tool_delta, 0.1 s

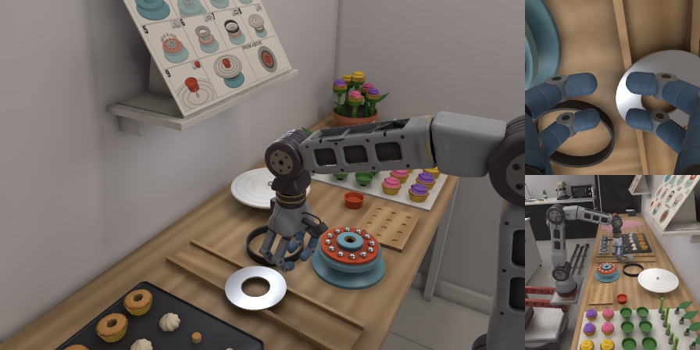R 48 579 693, 1 100 0, -73 1 -68, 23, tips 18 -20 131, 18 19 131, -18 19 130, -18 -20 131. Camera 652, -1 47 88, 100 2 0

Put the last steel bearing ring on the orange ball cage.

R477542505499500501499t500501500i500500500m500501500r500500500
